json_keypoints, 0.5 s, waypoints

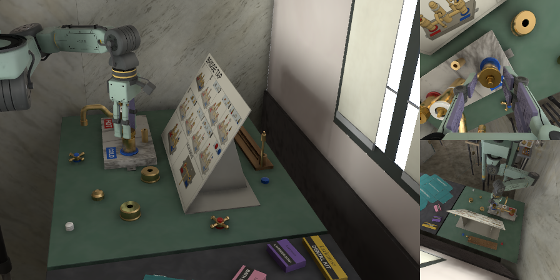R 507 107 860, 0 0 -100, -54 -84 0, 47. Base. Camera 427 -1116 1456, 22 86 -46, 97 -24 2
{"arm": {"points": [507.5, 107.0, 980.2, 525.3, 135.1, 860.2, 489.4, 78.9, 860.3]}, "base": [0.0, 0.0, 0.000]}

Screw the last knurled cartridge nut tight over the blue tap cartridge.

{"arm": {"points": [508.1, 107.1, 977.7, 492.7, 136.5, 857.7, 523.2, 77.2, 857.7]}, "base": [-0.1, 0.0, 0.000]}
